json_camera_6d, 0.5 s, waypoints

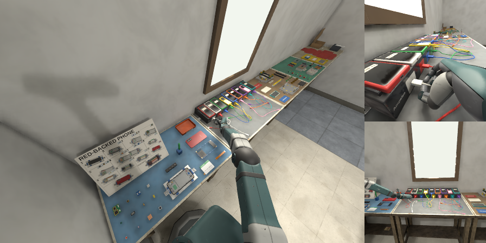R 295 -5 1059, -43 -1 90, 80 -47 38, 0, tips 17 36 106, 19 58 108, 6 44 74. Base. Head 52 50. Camera 825, 0 -64 -77
{"arm": {"position": [0.295, -0.005, 1.059], "rotation": [-0.420, -0.881, -0.216, 0.797, -0.472, 0.377], "gripper": 0.000, "thumb": [0.017, 0.036, 0.106], "index": [0.019, 0.058, 0.108], "middle": [0.006, 0.044, 0.074]}, "base": [0.000, 0.000, 0.000], "head": [0.908, 0.873]}

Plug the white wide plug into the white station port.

{"arm": {"position": [0.291, -0.009, 1.061], "rotation": [-0.424, -0.879, -0.218, 0.792, -0.477, 0.382], "gripper": 0.001, "thumb": [0.019, 0.036, 0.107], "index": [0.019, 0.059, 0.108], "middle": [0.006, 0.044, 0.075]}, "base": [0.000, 0.000, -0.001], "head": [0.908, 0.873]}
